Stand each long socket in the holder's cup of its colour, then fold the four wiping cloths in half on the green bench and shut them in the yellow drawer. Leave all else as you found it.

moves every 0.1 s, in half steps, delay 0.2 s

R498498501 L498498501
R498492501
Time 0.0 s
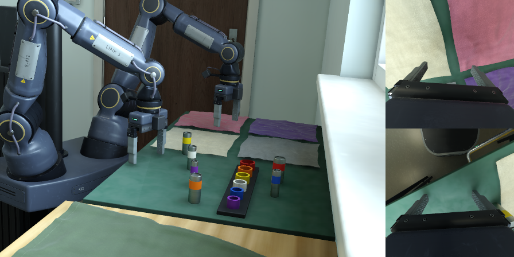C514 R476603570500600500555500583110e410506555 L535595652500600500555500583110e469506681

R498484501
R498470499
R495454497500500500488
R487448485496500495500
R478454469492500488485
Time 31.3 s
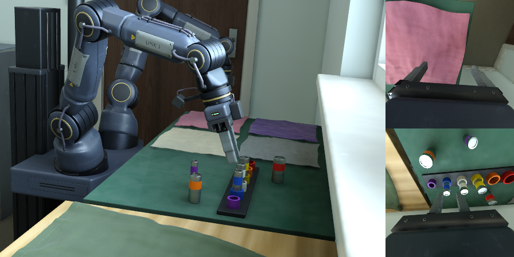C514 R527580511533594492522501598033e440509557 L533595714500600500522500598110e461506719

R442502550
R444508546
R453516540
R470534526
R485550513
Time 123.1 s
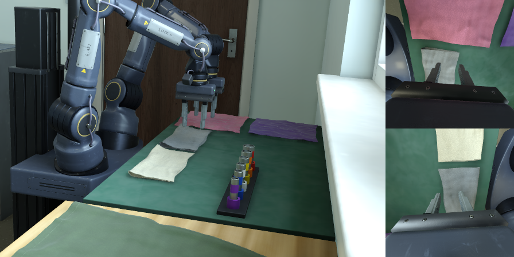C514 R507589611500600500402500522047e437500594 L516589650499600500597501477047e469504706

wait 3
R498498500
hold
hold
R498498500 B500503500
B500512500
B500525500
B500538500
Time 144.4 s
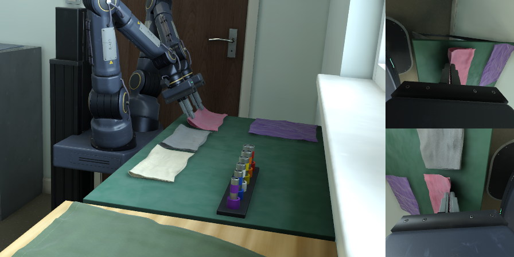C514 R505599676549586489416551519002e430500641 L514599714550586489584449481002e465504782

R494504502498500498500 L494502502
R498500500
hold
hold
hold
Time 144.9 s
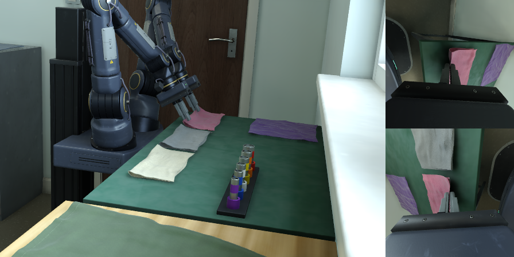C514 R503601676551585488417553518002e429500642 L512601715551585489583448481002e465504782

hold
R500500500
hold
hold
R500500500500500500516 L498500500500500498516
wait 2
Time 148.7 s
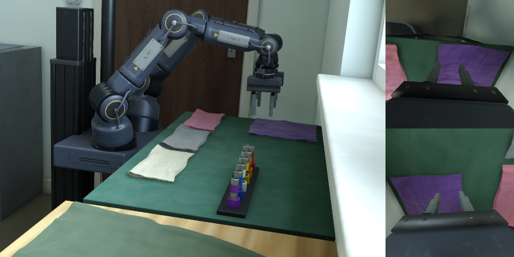C514 R570590663502600500403502522046e493522665 L579590702502600499597498477046e516523746

R553522488500500502500 L553522488
R539528491 L539530491500498502500
R520530496 L520530496
R506532498 L506532498
R500528500500500500500 L498526500
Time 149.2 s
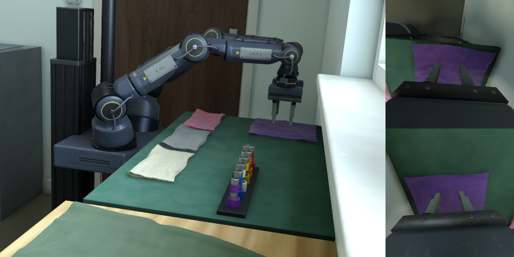C514 R584596660500600500402500522046e506538663 L594596699499600500598501478046e526537738

R498518500 L498518500
R498508500 L498508502
R498502500
L498498500
hold
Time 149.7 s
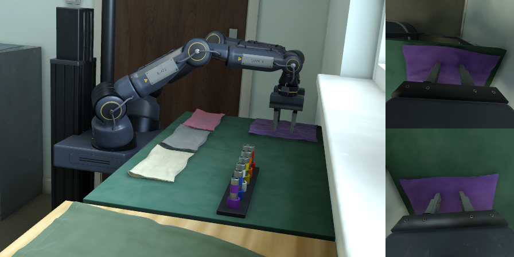C514 R585602659500600500402500522046e507538663 L594602699499600500598501478046e526538738

L498500500
R496506502 L498506502
R496512502 L500512502500502498500
R496514502 L500514500
R498512502 L498512500
R498510502 L498510500
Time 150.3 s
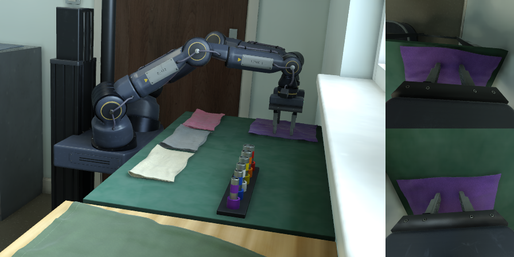C514 R585604660500600500403500522046e506538663 L594604699500600500597500477046e527538738

hold
hold
R498508502 L498508500
R498506502 L498506500
R498506502500500500496 L498506500500500500496
hold
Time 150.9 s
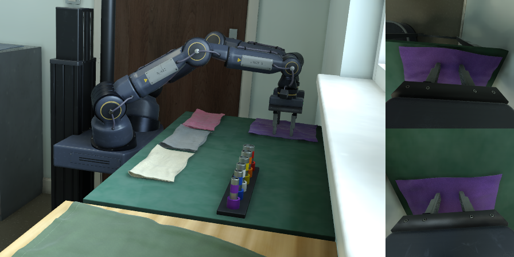C514 R585604660500600500403500522046e507539663 L594604699500600500597500477046e527538738

L498504500
R498504502
hold
hold
R498504500502500500494 L498504500500500500494
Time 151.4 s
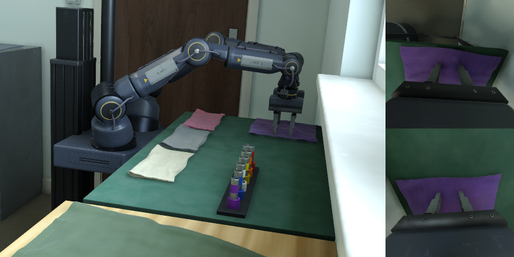C514 R585604660500600500402500522043e507538663 L594604699500600500597500477043e527538738

hold
R498506500500500500494 L498506500500500500494
hold
R498506500500500500495 L498504500500500500495
hold
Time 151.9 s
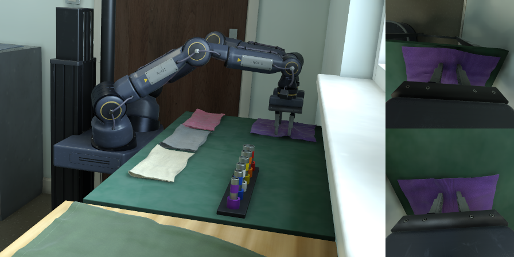C514 R585604660500600500402500522032e506538663 L594604699500600500597500477033e527538738

R498504500500500500494 L500506500502500500494
hold
R498506500500500500494 L498506500500500500494
hold
R498506500500500500494 L498504502500500500494
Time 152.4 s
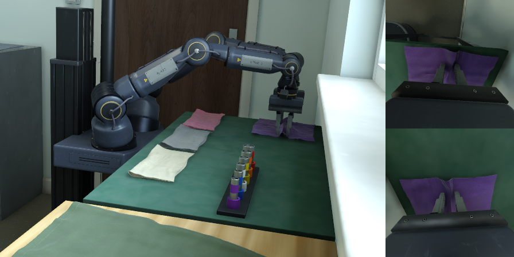C514 R585604660500600500402500522019e506538663 L594604698500600500597500477019e527538738

hold
R498506500500502500493 L498506500500500500493
R498506500500502500493 L498506500500500500493
R500506500500500500500
hold
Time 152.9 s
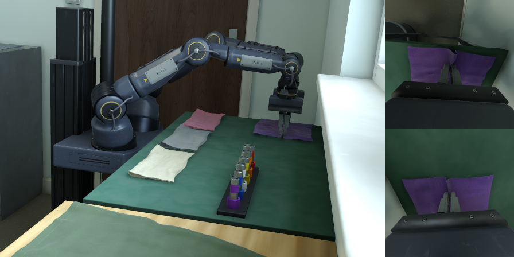C514 R585604660500600500403500523005e506538663 L594604699500600500597500477006e527538738

hold
L498504500500500500490
R498504500
L498506500
R498506500
hold
L498504502
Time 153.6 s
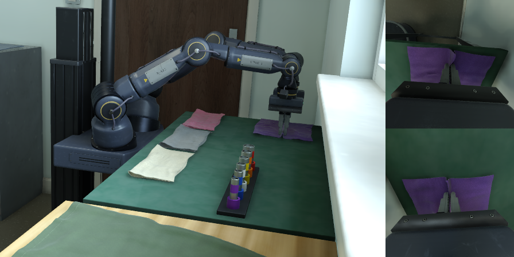C514 R585604660500600500403500522005e506538663 L594604698501600500597499477002e527538738

hold
hold
L498506502
hold
hold
hold
hold
L498504502
hold
L498506502
hold
hold
hold
hold
L498504502
hold
L498506502
hold
hold
hold
hold
L498504502
hold
L498506502
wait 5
L498504502
hold
L498506502
hold
R498504500
hold
R498506500500500500495
L498504502
hold
L498506502
hold
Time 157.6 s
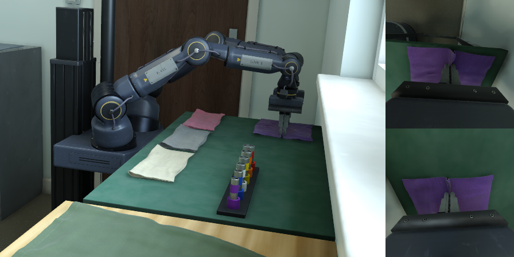C514 R585604660500600500403500522002e506538663 L594604698501600500597499477002e527538738

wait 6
R500504500 L498504502
R500500500 L498500502
R500496500 L496496502
R498486500 L496486502
R496474500498500498500 L494474502500500498500
R496466500498500496500 L494466500500500496500
R496464500 L492466499
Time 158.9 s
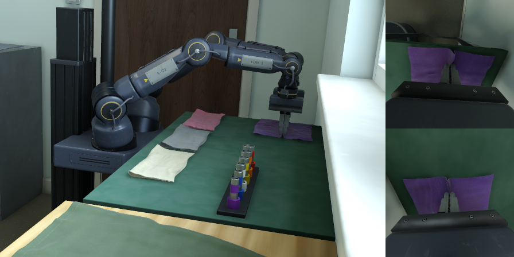C514 R585602660500600500403500522002e506537663 L594602699500600500597500477002e526537739

R494466500500500498500 L492466499500498496500
R492466499498500496500 L490464499498498496500
R488466499498500494500 L488466499498500496500
R488466497498500494500 L486468499498500496500
R486466497498500494500 L484468497498500494500
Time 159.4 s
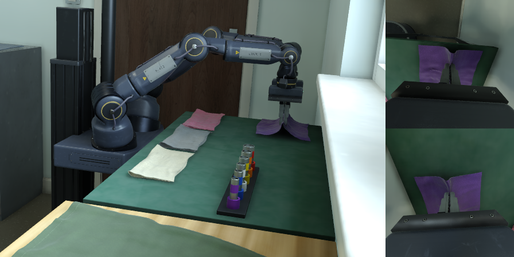C514 R584594660504600499403504522002e502532663 L592593699504600499598496478002e522532740

R484466497498500494500 L484466497498500494500
R484466497498500494500 L486466497498500494500
R486468497498500496500 L486468497498500494500
R486470497498500496500 L486468497498500494500
R484466497498500494500 L484468497500500494500
